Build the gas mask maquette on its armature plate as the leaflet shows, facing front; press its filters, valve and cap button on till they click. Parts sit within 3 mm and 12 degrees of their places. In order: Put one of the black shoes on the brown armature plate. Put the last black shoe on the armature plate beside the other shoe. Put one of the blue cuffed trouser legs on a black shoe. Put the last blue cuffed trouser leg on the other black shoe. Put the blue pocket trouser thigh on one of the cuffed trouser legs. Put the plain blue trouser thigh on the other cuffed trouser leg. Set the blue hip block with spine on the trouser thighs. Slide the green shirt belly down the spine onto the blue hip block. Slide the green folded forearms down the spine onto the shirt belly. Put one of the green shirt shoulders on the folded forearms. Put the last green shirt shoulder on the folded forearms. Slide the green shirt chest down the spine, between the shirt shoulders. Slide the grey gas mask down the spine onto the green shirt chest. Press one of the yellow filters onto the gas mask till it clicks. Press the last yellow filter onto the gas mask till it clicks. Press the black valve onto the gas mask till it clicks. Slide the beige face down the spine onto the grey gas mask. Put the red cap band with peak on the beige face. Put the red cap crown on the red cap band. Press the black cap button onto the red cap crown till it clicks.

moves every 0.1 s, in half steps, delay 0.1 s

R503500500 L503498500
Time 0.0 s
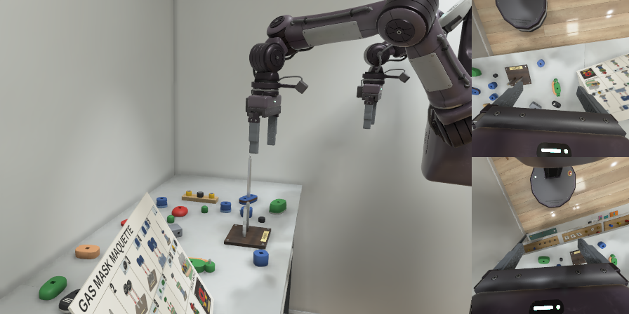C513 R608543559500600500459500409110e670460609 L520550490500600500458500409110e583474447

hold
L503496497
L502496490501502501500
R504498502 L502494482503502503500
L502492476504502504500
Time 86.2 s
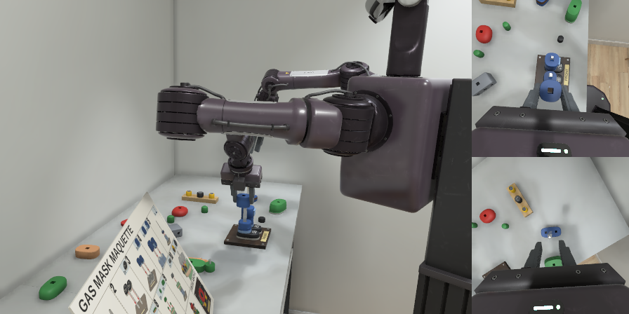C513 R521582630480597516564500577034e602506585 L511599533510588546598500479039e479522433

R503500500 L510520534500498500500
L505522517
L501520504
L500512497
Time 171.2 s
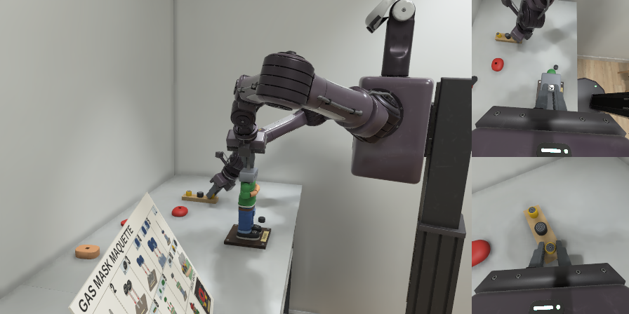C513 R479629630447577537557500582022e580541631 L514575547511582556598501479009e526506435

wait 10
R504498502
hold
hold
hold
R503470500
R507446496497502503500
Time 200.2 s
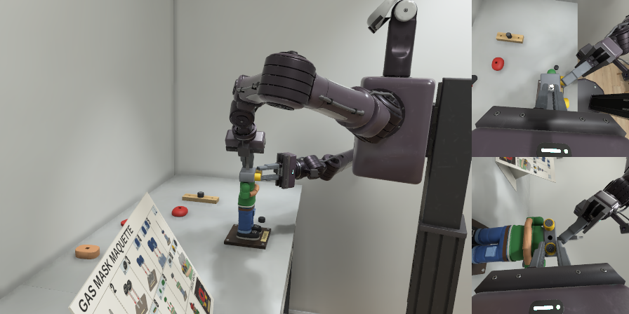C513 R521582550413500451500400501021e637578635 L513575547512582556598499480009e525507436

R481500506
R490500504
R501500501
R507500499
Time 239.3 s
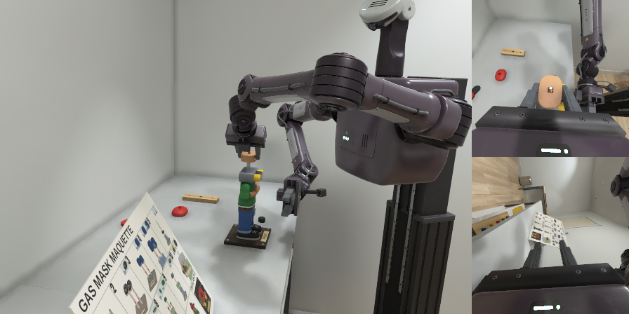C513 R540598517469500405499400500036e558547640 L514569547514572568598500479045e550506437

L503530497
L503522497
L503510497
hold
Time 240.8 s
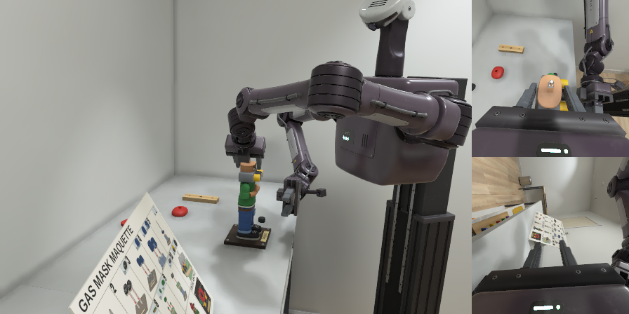C513 R539598517469500405499400500036e558547640 L514576547514572568598500479055e549510438

L500468456
L511476430
L527496412
L536512398
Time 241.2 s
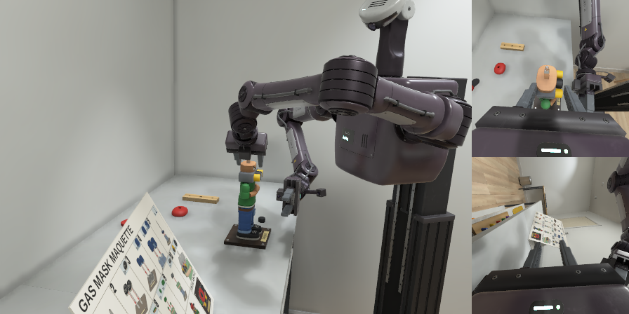C513 R539598517469500405499400500036e558547640 L515572536514572568598501479055e553508430

L544520391e561498422
L548526390
L548528393
L546528397
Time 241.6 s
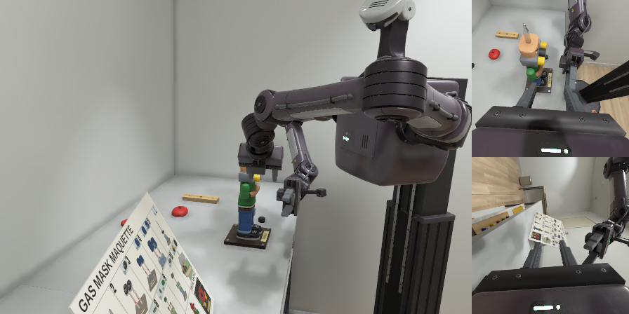C513 R540598517469501405500400500036e558547640 L524576513514572568598501480055e566508413

L543528403
L539524412
L534520425
L529518437
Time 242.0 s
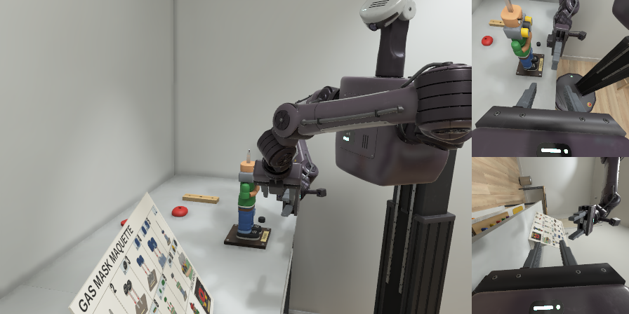C513 R540598517469501405500400500036e558547640 L533582492514572568598501480055e582510400

L525514447
L519510458e524496494
R503498497500500503500 L514508471
R507492490502496514500 L508504485
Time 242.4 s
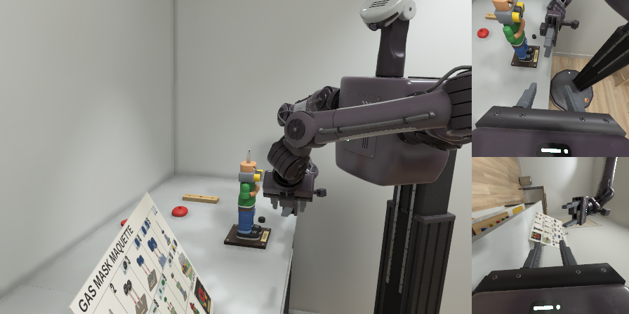C513 R540598517469500405500400500036e558547640 L537585482514572568598501479055e592511396

R515486481505490526500
R521480470507486537500
R527476461509484548500 L503500500
R530472456511482556500
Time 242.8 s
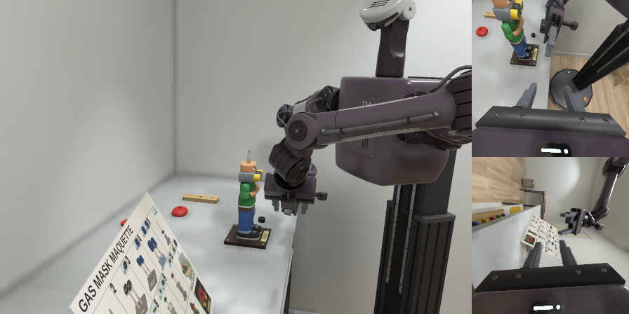C513 R543594512476498403523403496036e557548640 L538585480514572568598500479055e593511396

R531472454509480560500
R529472457508478561500
R526476460506478563500
R524478464506480563500
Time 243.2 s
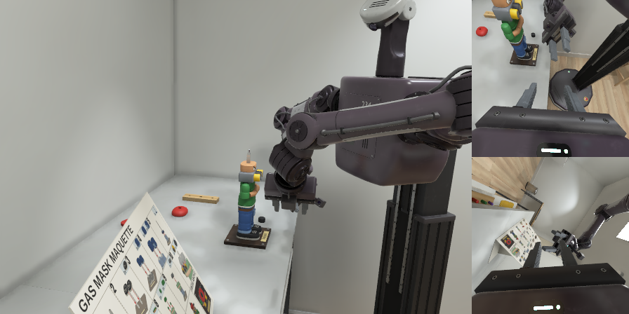C513 R549588502493497400564423497036e554551638 L538586480514572568598500479055e593511395

R524478467506480563500
R522480471505480564500
R518482472503480562500
R515482475502478561500
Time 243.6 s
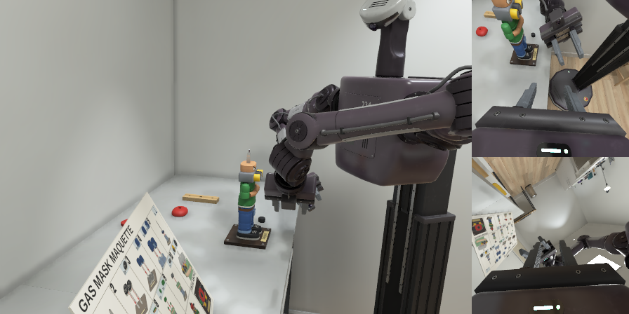C513 R553584495508501400592462507036e550553635 L538586480514572568598500479055e593511395

R515484478500478562500e467498482
R512486481500478562500
R506490483500478562500
R505490487500478562500
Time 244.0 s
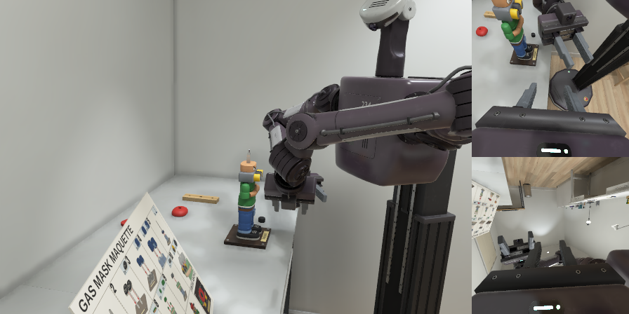C513 R556581490522509403597508523036e544553631 L538586480514572568598500479055e593511395

R502492490499478561500
R497492491499476561500
R495492494499474561500
R492494497499474561500
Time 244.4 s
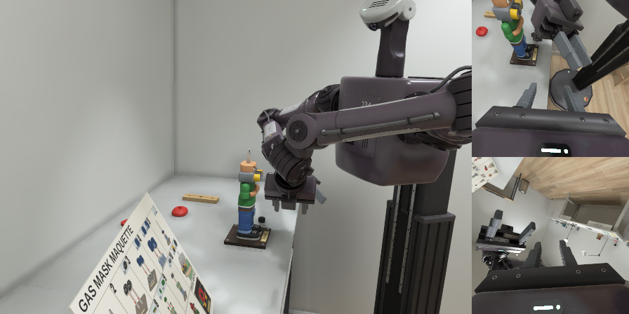C513 R555580487532522408577550539036e538552627 L538586480514572568598500479055e593511395

R486496499498474559500
R483496502498474559500
R480496505498472559500
R474496508501470559500e468470478
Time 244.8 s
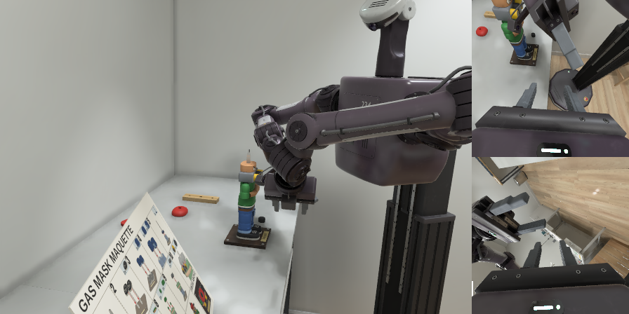C513 R552579487537536414538578550036e532548623 L538586480514572568598500479055e593511395

R471494510502470558500e470466479
R466494513501470557500e475466482
R463494516501468557500
R457492518504466557500
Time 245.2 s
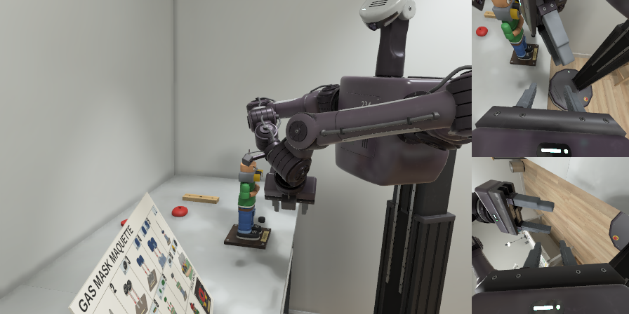C513 R544578490536553423488584553036e526541619 L538586480514572568598500479055e593511395

R454492521504466557500
R451490524505466555500
R448490526506464554500
R441486527506464554500
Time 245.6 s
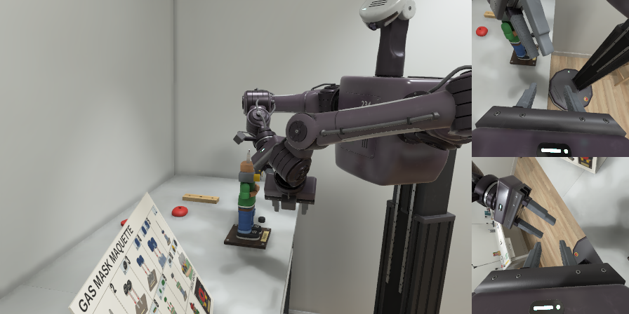C513 R533576494528569434442567546036e522534615 L538586480514572568598500479055e593511395

R437482532509464554500
R435478536511464550500
R438476536512466546500
R445478532511470541500e498458489
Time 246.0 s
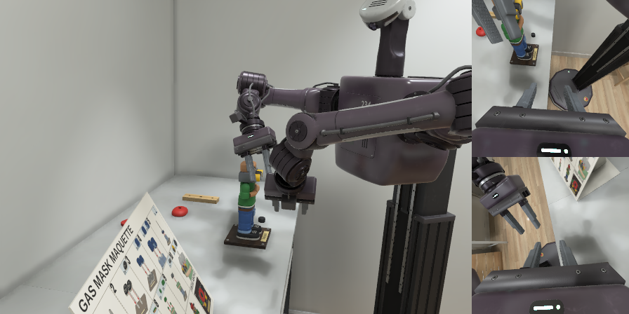C513 R519572502515582445411535528036e520525613 L538586480514572568598500479055e593511395

R449480528511472536500
R455482525512478530500
R465486521510482526500e499470490
R474490516508484520500e502470493
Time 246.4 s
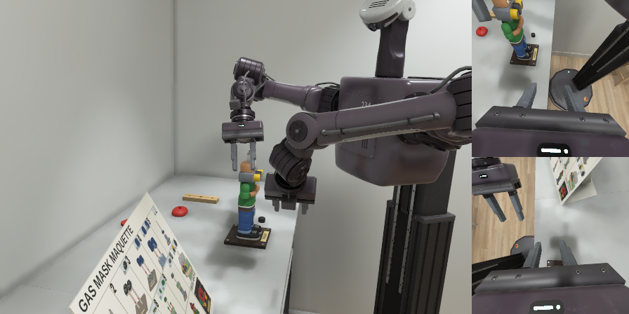C513 R508568507503589454401509512036e520517611 L538585480514572568598500479055e593511395

R481490512507488513500e500478494
R491494508504494507500e500486494
Re500492497
R501500501
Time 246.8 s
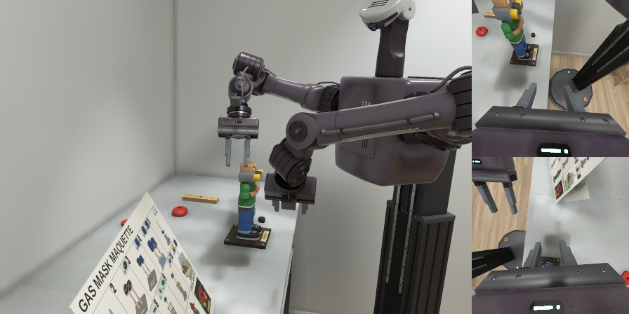C513 R504567509498591458400500504036e520512611 L538586480514572568598500479055e593511395

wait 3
L501498501
R503498500 L501500504
hold
R503498500
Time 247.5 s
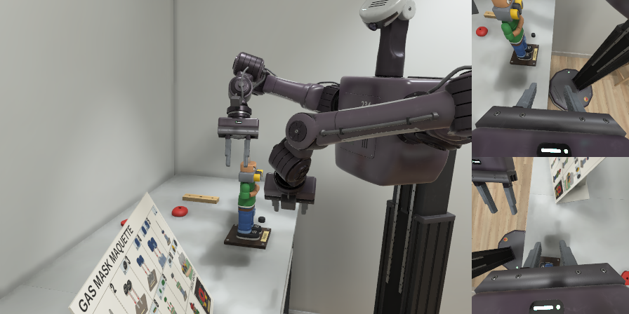C513 R504567509498591458400500504036e520512611 L538586481514572568598500479055e593511396

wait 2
R503504500 L503502500
R503516500e497522497 L503516500e496516501
R501534501e497538497 L501532501e494534503
R501546501e499544499 L500544500e493544501
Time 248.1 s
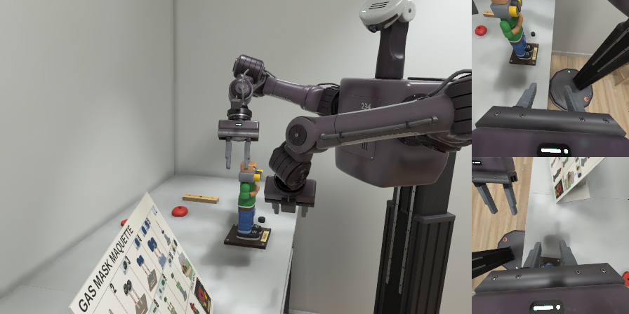C513 R504570509498591458400500504036e520514610 L538589481514572568598500479055e593512396

R501544501e499542499 L500544500e493540501
R503540500e499540499 L503540500e494538503
R503536500e499538499 L503536500e496538501
R501530501e500534497 L503530500e497536503
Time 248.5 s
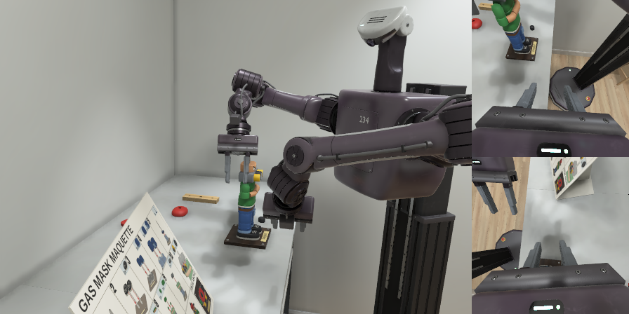C513 R504580509498591458400500504036e520523611 L538598481514572568598500479055e592521396

R501514501e500526497 L501516501e499526501
hold
hold
hold
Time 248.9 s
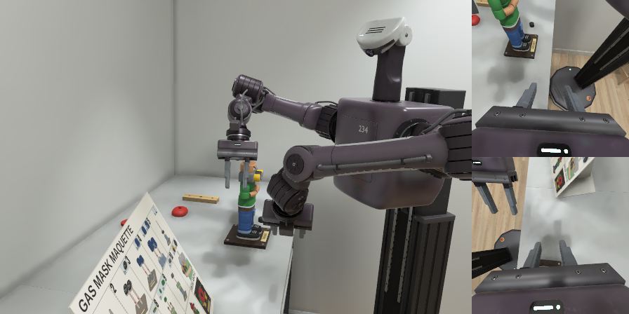C513 R504582509498591458400500504036e520528610 L537601481514572568598500479055e593527395

hold
R481494518499506501536
R458484534497510503500
R439476549496514504500
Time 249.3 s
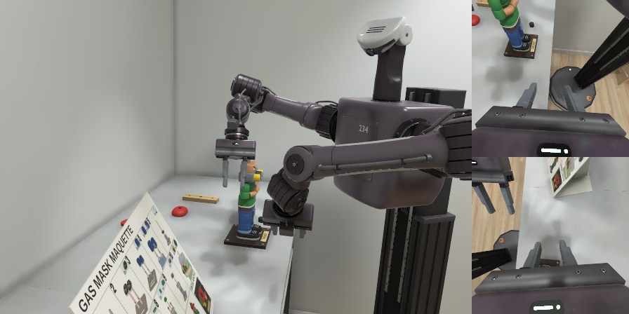C513 R501581512496590457400499507036e521528612 L537601480514572568598500479055e593527396

R424476559493518504500
R411492569491520505500
R404512573491520505500
R404532573491520505500
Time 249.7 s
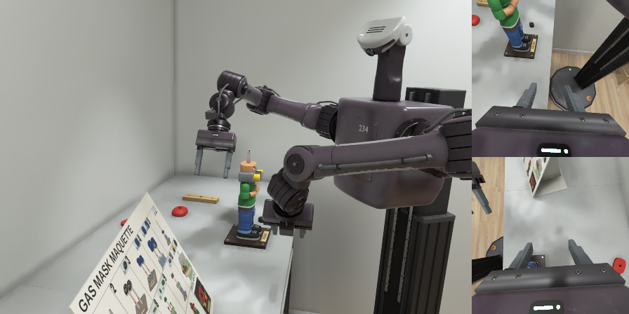C513 R483579525488588453402497521072e526531620 L538601481514572568598501479055e593527395

R407544570491520505500
R410554567491520505500 L503500500
R414558566491518505500
R414560566490518507500e510516510
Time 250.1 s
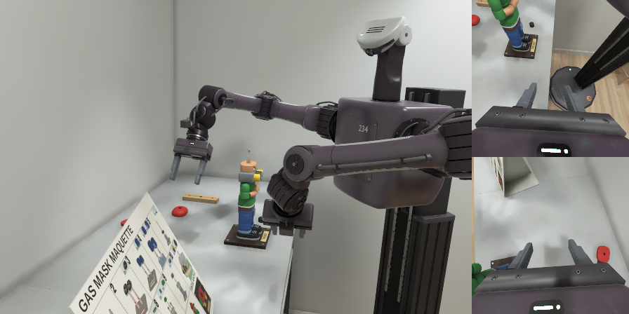C513 R462589540478584450406496535072e531537626 L537601481514572568598500479055e593527395

R413558565488518505500
R413558565488518505500
R416558562488518505500
R418556562490518504500
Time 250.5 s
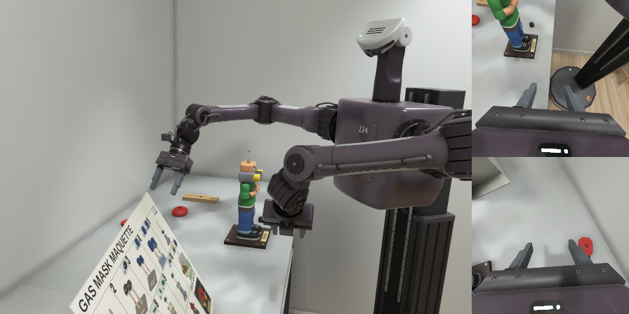C513 R443603555469579447412497547072e532541627 L538601481514572568598500479055e593527395

R423552558490516504500
R432548550491514505500
R443544542493512504500
R455540531493510504500
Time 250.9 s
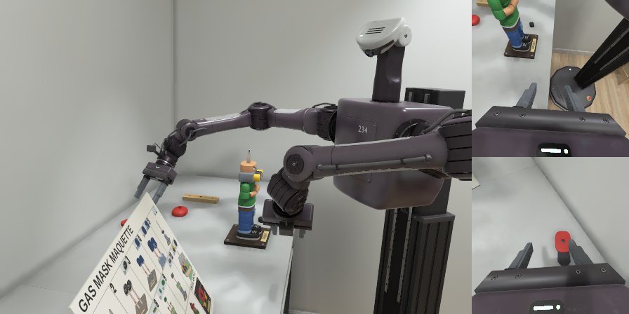C513 R426615568461574446418499557072e528546623 L537601481514572568598500479055e593527395

R467538520494508503500
R483534511
R496528501
R503516497
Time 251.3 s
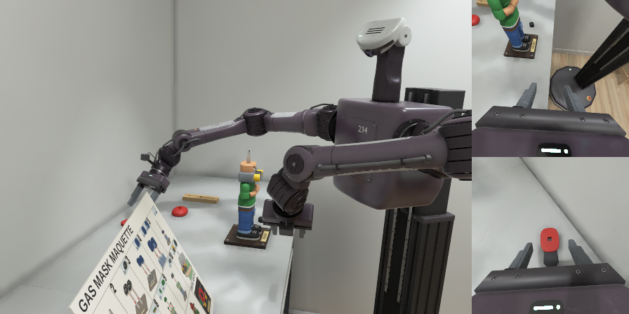C513 R419623572458572445420500561072e524550617 L537601481514572568598500479055e593527395

hold
hold
R503498500
R501500499
R496510487
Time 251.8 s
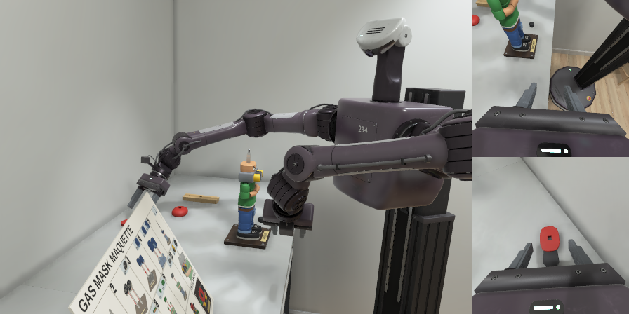C513 R420625572458572445421500561072e523551617 L538601481514572568598500479055e593527395

R491518476
R488524473
R488524475
R489520480
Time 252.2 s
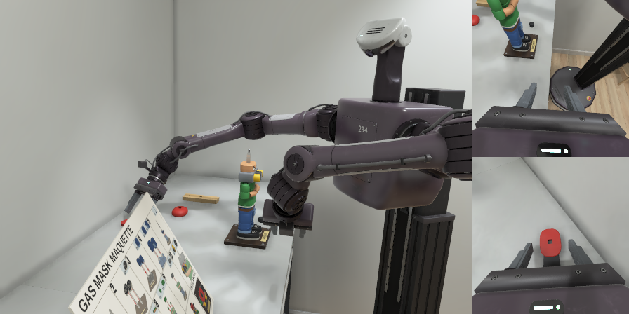C513 R417629568458572445420500561072e521553613 L537601481514572568598500479055e593527395

R493514487499500501460
R496506493499500501460
R499502496500500500460
hold
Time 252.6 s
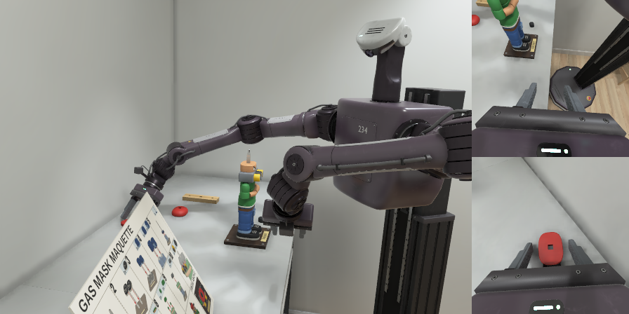C513 R415633565458571444420500561072e518556608 L537601481514572568598500479055e593527395

hold
R504496499500500500460
R504496499500500500490
R503498500500500500490
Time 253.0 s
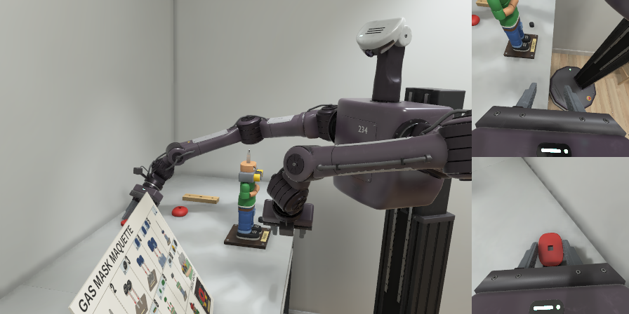C513 R415633565458572444420500561049e518556607 L537601481514572568598500479055e593527395

R503498500500500500490
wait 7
R504496499
hold
hold
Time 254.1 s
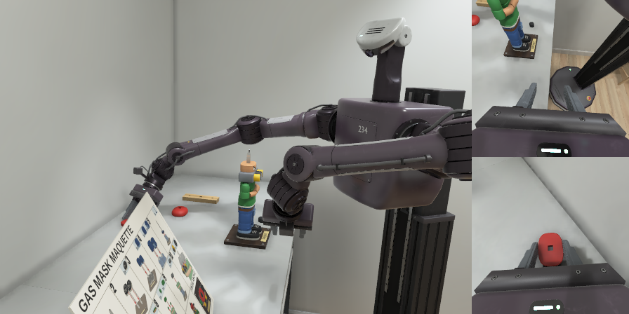C513 R415633565458572444420500560049e518556607 L537601481514572568598500479055e593527395

R503496497
hold
R504492499
R504474499
R507452502
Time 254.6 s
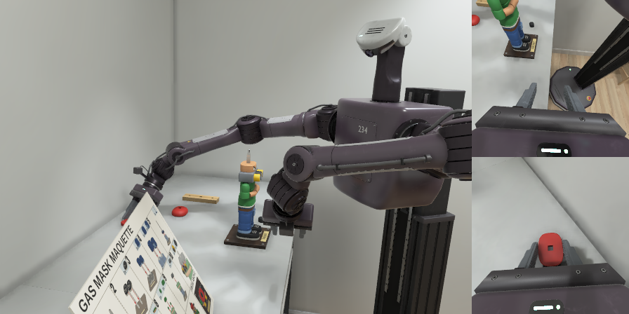C513 R415632565458572444420500560049e518556608 L537601481514572568598500479055e593527395

R521436511
R536428518
R551430526
R561438531
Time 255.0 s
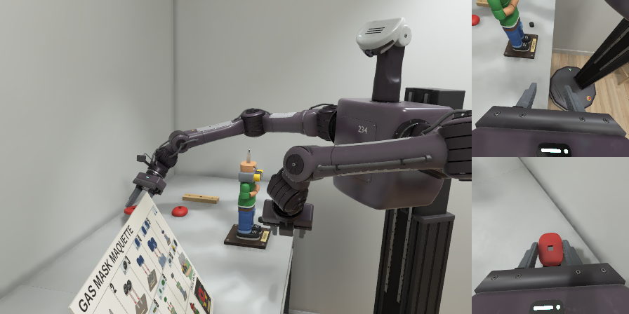C513 R419620567458572445421500561049e523550616 L537601481514572568598500479055e593527395

R560448532
R553456527
R544464522
R539470518
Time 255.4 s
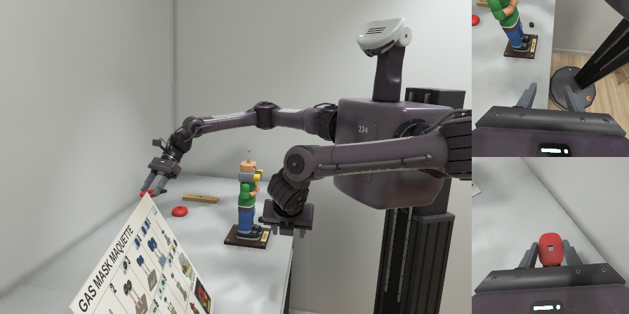C513 R431608574458572445421500561049e534545629 L538601481514572568598500479055e593527395

R532474514
R524480511
R514488503
hold
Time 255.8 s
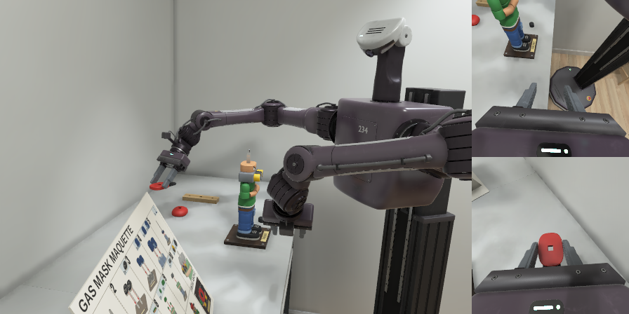C513 R437603577458572445420500561049e541544634 L538601481514572568598500479055e593527395

hold
R501498499
hold
hold
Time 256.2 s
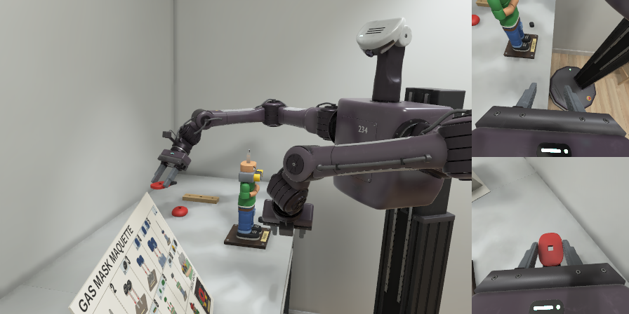C513 R438603577458572444420500561049e541544634 L537601481514572568598500479055e593527395

B498498495
B493492482
B487485465
B481478450
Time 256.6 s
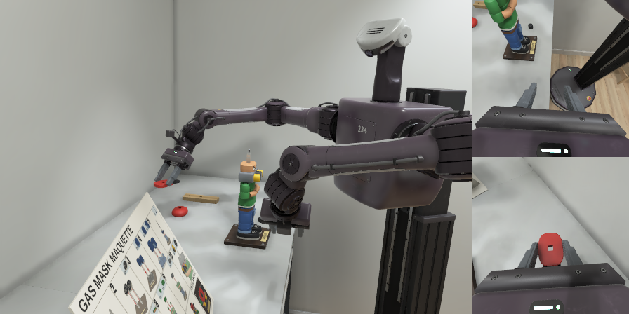C513 R441603585456572447423500563049e544544638 L537602485517571568597500476055e591527398

R504498510499500501500 B477475442
B477475441
R503498497 B480478448
B485483461
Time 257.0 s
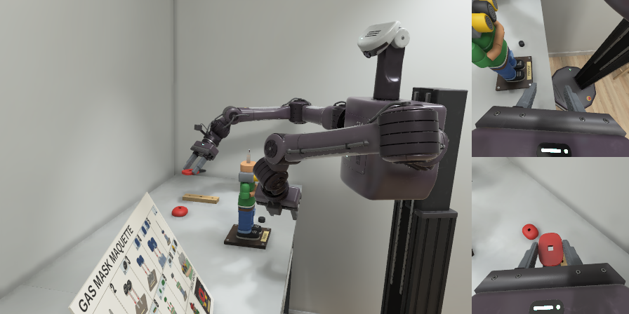C513 R461603630447571454435500576049e570544661 L539601514528572563591500459055e577527416

B491491478
hold
hold
hold
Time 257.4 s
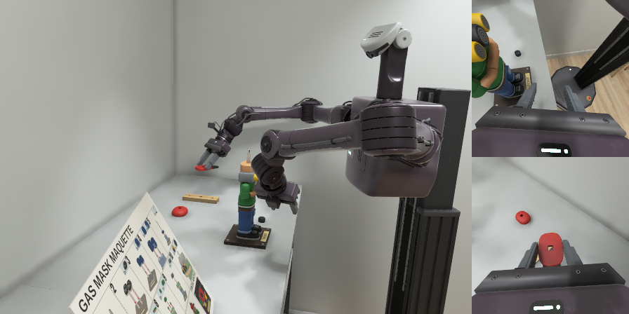C513 R469603641445572457439500579049e584544669 L540601522532572562589500454055e571527425

hold
hold
L504498502500500500500
hold
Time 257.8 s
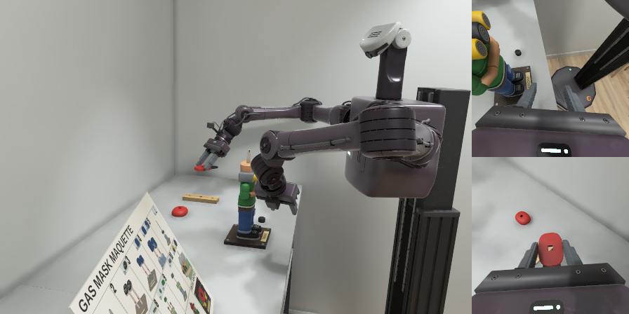C513 R469603642445572457439500579049e584544669 L540601522532572562589500454055e571527425

hold
R514484476501494499500
R530470456501490499500
R541456435501484499500
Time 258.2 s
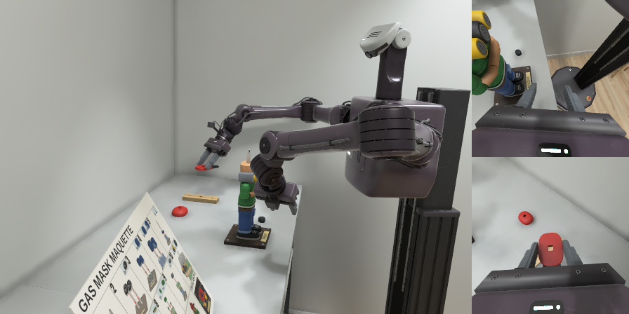C513 R471601638446572456437500577049e584544669 L540602522532572562589500454055e571527425

R550450421501480499500
R553442410501478499500
R557438403501476499500
R560436400501474499500
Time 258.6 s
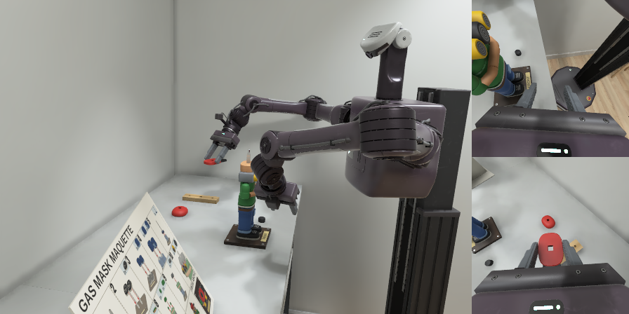C513 R481590621454573450426499567049e588542670 L540601522532572562589500454055e571527425

R560438400500474497500
R560436400500474497500
R560438400500474500500
R560436400500474500500e472480490
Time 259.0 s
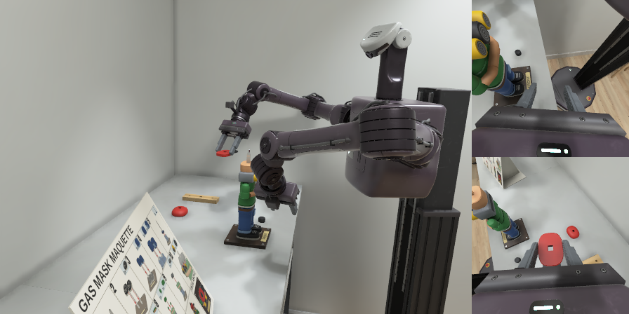C513 R494576599465574443415500552049e586540670 L540601522532572562589500454055e571527425

R559436402499474499500e467474487
R557440406497476500500
R554444411497478500500
R550448421497478500500
